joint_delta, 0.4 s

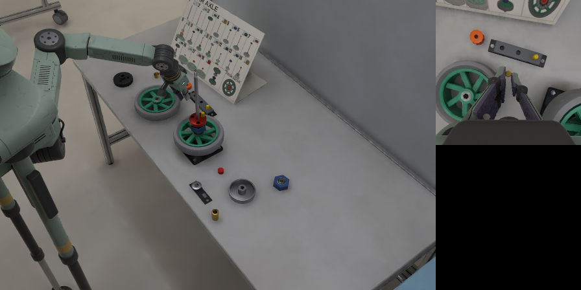R joints -49 101 97 106 99 68 122, 802 -33 82, 35 -2 -94, -3 -100 0, 10. Torso joints 606. Base. Camera -209 -959 1334, 53 40 -75, 60 -80 0

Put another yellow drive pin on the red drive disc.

R483552460666494581221490 T501 B500500500
